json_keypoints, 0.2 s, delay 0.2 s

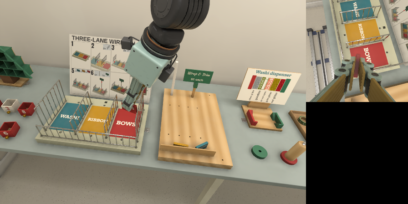R 752 230 196, 32 18 -93, 46 -89 -1, 8. Camera 373 439 603, 57 -46 -68, -59 -80 6
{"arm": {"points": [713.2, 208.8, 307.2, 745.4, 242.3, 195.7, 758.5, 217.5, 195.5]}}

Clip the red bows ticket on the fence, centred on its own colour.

{"arm": {"points": [711.1, 239.3, 277.0, 738.2, 279.6, 166.8, 751.9, 265.1, 166.7]}}
